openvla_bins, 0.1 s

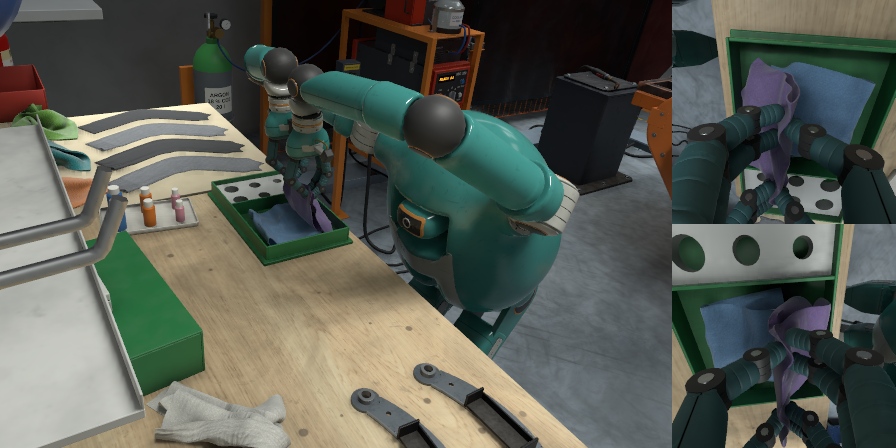R -102 -114 1241, 5 87 49, 86 -29 42, 0, tips 0 -7 143, 12 9 145, -12 8 146. L -59 -70 1175, -3 81 59, -86 29 -43, 0, tips 0 8 143, 12 -8 145, -12 -8 145. Base. Camera 654, 7 -86 -51

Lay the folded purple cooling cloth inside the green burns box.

125 131 128 127 126 131 0 128 128 128 128 128 128 128 128 128 125 131 128 127 126 131 0 128 128 128 128 128 128 128 128 128 128 128 128
